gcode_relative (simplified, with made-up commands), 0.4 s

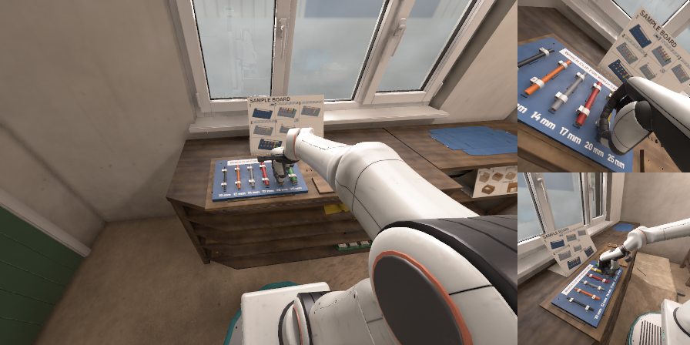R 555 -1 55, 0 0 -100, 100 1 0, 0, tips 24 57 154, 27 72 155, 9 64 89, -14 61 80, -31 59 72. Base. Head -7 42. Camera 23 146 578, 74 -9 -67, -12 -99 0

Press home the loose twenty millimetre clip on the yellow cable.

G91 G1 X-1.2 Y0.1 Z-8.6
M100 (thumb) 0.8 0.4 -0.3
M100 (index) 0.0 0.8 0.1
M100 (middle) 0.0 -0.1 2.0
M100 (ring) 0.6 -0.8 1.9
M100 (little) 0.3 -0.4 1.0
